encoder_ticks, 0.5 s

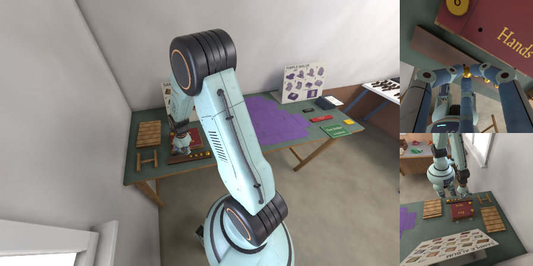R joints 9 28 121 2 26 108, 399 -67 72, -1 0 -100, -49 -87 0, 13, tips 0 -14 146, 13 7 146, -13 7 146. Torso joints 302. Base. Head -43 50. Camera 26 157 731, 47 -45 -76, -69 -73 0
2153,2367,3423,2071,2339,3281,13,0,-14,146,13,7,146,-13,7,146,302,0,0,2048,1554,2612

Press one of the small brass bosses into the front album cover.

2185,2434,3163,2064,2533,3520,0,0,-9,144,8,5,143,-7,4,143,302,0,0,2048,1556,2612
